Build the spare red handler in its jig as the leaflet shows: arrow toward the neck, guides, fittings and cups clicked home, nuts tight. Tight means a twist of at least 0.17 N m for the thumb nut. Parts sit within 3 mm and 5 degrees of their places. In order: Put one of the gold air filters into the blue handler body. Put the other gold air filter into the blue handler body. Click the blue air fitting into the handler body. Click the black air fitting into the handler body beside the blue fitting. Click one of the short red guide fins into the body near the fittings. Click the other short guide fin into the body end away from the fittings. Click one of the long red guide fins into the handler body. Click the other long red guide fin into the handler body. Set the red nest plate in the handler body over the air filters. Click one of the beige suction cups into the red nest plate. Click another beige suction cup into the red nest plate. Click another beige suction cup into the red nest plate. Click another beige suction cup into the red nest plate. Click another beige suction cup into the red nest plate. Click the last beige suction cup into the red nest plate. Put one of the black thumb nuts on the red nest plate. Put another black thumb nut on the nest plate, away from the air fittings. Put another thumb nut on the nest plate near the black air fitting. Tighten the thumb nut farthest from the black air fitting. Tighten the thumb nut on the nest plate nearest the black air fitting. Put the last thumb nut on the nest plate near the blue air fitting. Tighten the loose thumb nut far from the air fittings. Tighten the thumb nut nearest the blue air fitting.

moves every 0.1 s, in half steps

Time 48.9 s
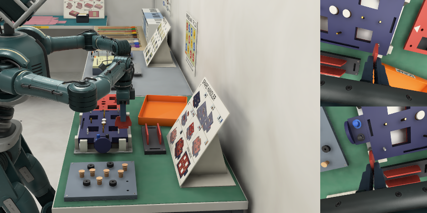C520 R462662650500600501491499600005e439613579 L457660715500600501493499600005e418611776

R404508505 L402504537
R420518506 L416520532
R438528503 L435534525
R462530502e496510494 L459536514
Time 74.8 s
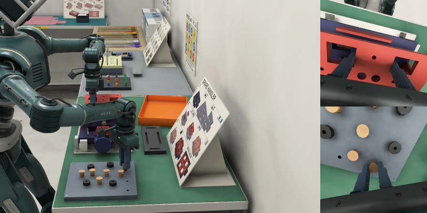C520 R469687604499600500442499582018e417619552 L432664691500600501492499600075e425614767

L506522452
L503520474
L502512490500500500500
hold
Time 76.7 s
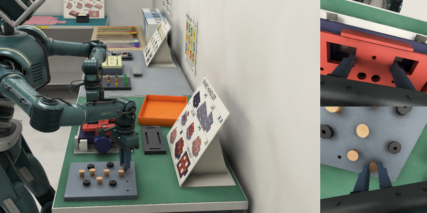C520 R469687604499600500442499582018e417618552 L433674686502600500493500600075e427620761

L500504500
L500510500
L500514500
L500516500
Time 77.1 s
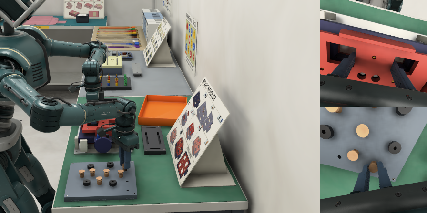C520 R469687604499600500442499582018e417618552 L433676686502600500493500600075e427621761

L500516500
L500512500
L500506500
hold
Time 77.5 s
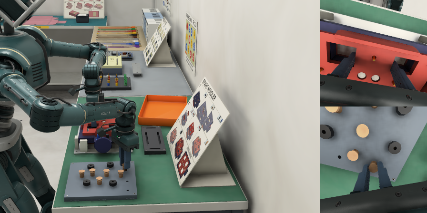C520 R469687604499600500442499582018e417618552 L433679686502600500493500600075e427622761

L500502500498500498500
hold
hold
R500476500 L500504500498500500514
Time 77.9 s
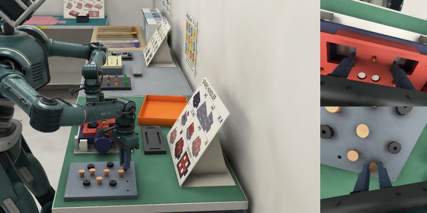C520 R469687604499600500442499582018e417618552 L433679686503600500493500600075e427622761

R498452504 L500504500498500500510
R489438523
R480434547
R468440571
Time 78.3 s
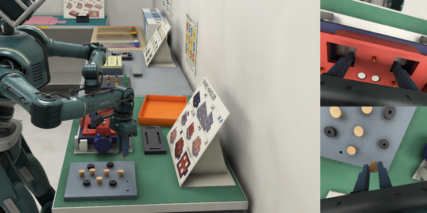C520 R467675609499600500442499582018e418615552 L433679686503600499493501600085e427622761

R462448584500500500500 L500496500
R459456592 L500480500
R457460596e548488548 L500462504
R457468598e551488559 L499450524
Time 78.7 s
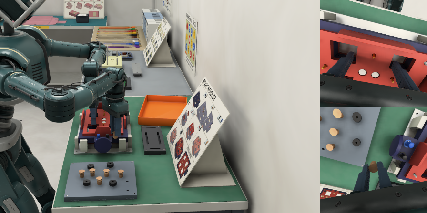C520 R458665628499600500442499582018e427613560 L433675686503600499493501600085e427621762

R455476600e551492565 L500446550
R455484602e550492575 L498452576
R455494600 L497460594502502502500e442470585
R462512586 L497468600e432472581
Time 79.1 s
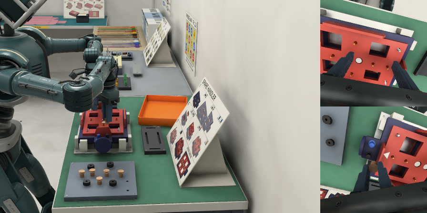C520 R449661650499600500442500582018e438611576 L432664701503600499493501600085e418614776

R471530569 L497472602e420480580
R482534541 L497478602e412484576
R493528520 L497480604
R498516504 L497482604
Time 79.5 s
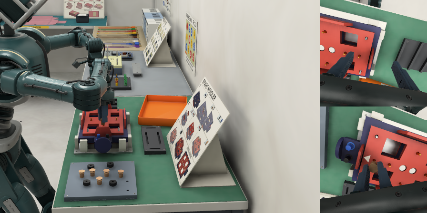C520 R444667660499600500442499582018e442615585 L432659724502600500494501600085e399610792

R500504500 L497484606502500502500
L497488606
L497490608
L497494606
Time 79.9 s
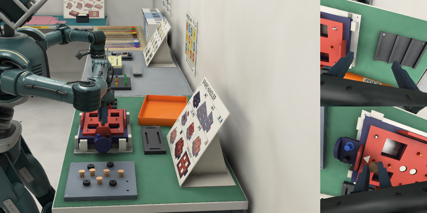C520 R444668660499600500442499582018e442615585 L431656747501600500494500600085e378609801

L497498604
L499502594
L500508580502502500500
L499514554
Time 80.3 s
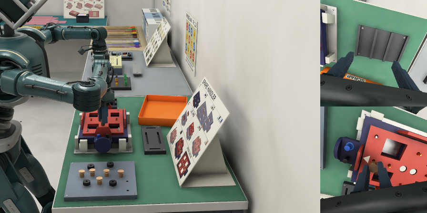C520 R444668660499600500442499582018e442615585 L430657767501600500494500600085e364609803

L499514530
L499508512
hold
hold
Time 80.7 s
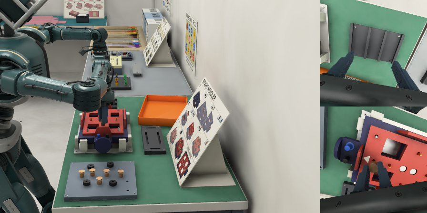C520 R444668660499600500442499582018e442615585 L430659771500600501494499600085e362609803

hold
hold
R500504500500500498500
R502506500
R502508500500500498500
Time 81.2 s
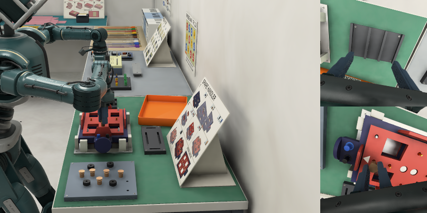C520 R444669660500600500442500582018e442615585 L430659771500600501494499600085e362609803

R502510500
R500512500
R500516500
R500518500
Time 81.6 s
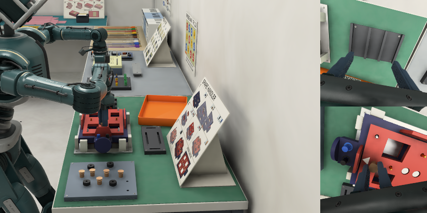C520 R444672660500600500442500582018e442617585 L430659771500600501494499600085e362609803

R500516500
R500510500
hold
L502502500
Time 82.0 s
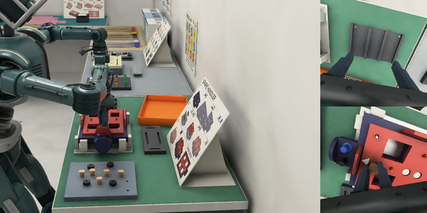C520 R444673660500600500442500582018e442618585 L430659771501600501494499600085e362609803

hold
hold
R500502500
R500498500
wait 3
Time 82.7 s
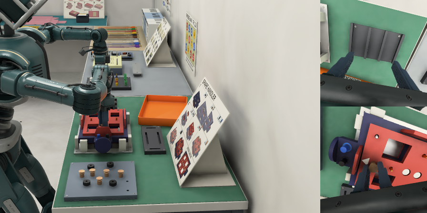C520 R445673660500600500442500582018e442618585 L430659771500600501494499600085e362609803

R500498500500500500515
R500498500500500500511
hold
hold
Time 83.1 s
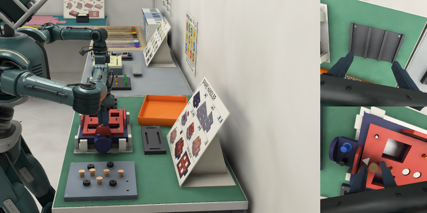C520 R445672660500600500442500582029e442618585 L430659771500600501494499600085e362609803

R500492500
R498478498
R499470486
R498470466
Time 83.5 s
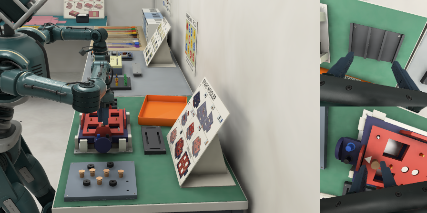C520 R444668658500600500442500582029e441616584 L430659772500600501494499600085e362609803

R497476440
R496488416
R497498402e446492409
R497506400e438494413
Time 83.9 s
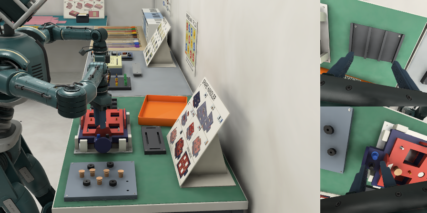C520 R444665640500600501442500582029e433614568 L430659771501600500494500600085e362608803

R497512400e430494414
R495514402
R497514402
R497518402498500502500
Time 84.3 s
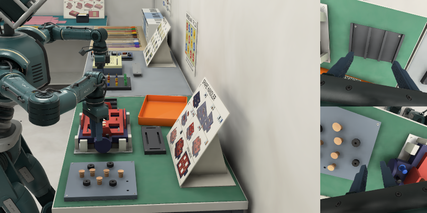C520 R443668618500600501442499582029e416613550 L430659771500600500494500600085e362608803

R497524402
R497528404
R496532414
R498534428
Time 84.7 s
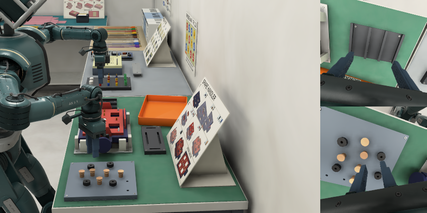C520 R442675599500600500442499582029e398612540 L430659771501600501494499600085e362608803

R498532450
R497528472
R499518488
hold
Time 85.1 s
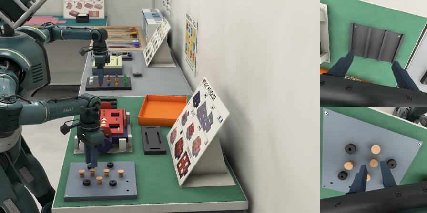C520 R441680593499600500442500582029e393612538 L430659771500600501494499600085e362608803

hold
hold
R504514502
R504528504502500502500
R502532504
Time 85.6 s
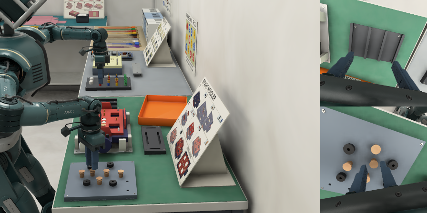C520 R442683593499600501442499582029e394613538 L430659771500600501494499600085e362608803

R500528502500500500500
R500518500
hold
hold
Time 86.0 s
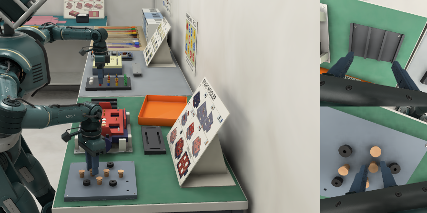C520 R442687593499600501442499582029e394614539 L430659771500600501494499600085e362608803

R500500500500500500470
hold
hold
hold
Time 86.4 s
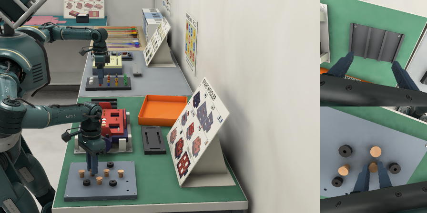C520 R442687593499600501442499582018e394614539 L430659771500600501494499600085e362608803

hold
hold
R500476500
R500452504
R501442522
